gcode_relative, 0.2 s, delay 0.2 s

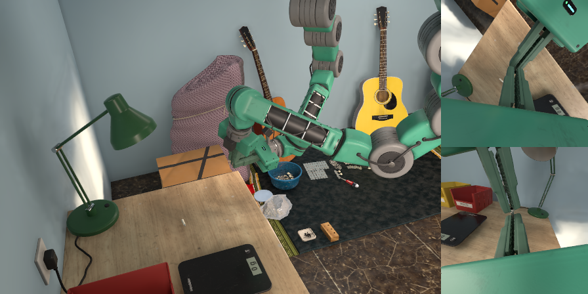R 357 -143 1055, 100 3 1, 2 -93 38, 3. L 350 -138 1069, 2 -38 -93, -37 86 -36, 4. Base. Camera 757 773 1721, -32 -79 -52, -90 43 -9

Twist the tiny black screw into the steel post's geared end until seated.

T1 G91 G1 X0.0 Y0.0 Z0.0 A0.0 B0.0 C0.0 S0.4
T2 G91 G1 X0.0 Y0.0 Z0.0 A0.8 B7.5 C18.5 S19.4
